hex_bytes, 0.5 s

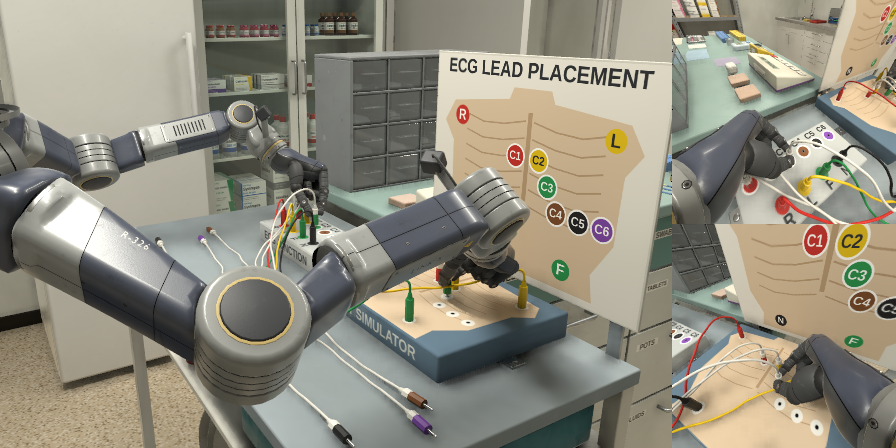R 163 348 820, -38 80 46, 76 -2 65, 0, tips 15 35 124, 16 56 125, 7 45 63, -10 43 57, -22 41 52. L -44 347 1155, 17 80 -58, -96 1 -27, 0, tips 15 -36 125, 16 -56 126, 7 -45 63, -10 -43 56, -22 -41 51. Base. Camera 422, 0 31 95, 100 1 0

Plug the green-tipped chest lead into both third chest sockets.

81E8057D7800800800FFF7F67A881B7F386C82780180081B8037E381E7F480B8078248077D8800800800FFF7F587F8287EB77A83280181782180181B8377F9801811800800800
